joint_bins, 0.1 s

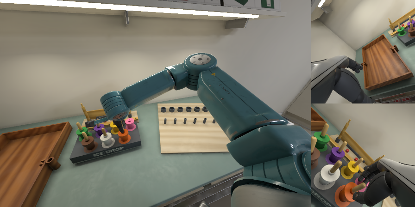R joints 120 30 -112 111 -117 82 -75, 552 -146 139, 2 -3 -100, 93 -35 3, 30, tips 15 25 125, 24 70 126, 6 69 126. L joints 36 87 20 126 92 -99 35, 388 391 315, 0 0 -100, -100 0 0, 96, tips 15 12 123, 21 -106 124, 4 -106 125. Torso joints 230. Base. Head -38 33. Camera 171 -55 504, 66 -52 -54, -62 -79 0

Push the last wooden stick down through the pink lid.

129 128 129 128 129 129 127 83 128 128 128 128 128 128 128 128 128 128 128 128 128 128 128 128 255 128 128 128 128 128 128 128 128 128 128 128 128 128 128 128
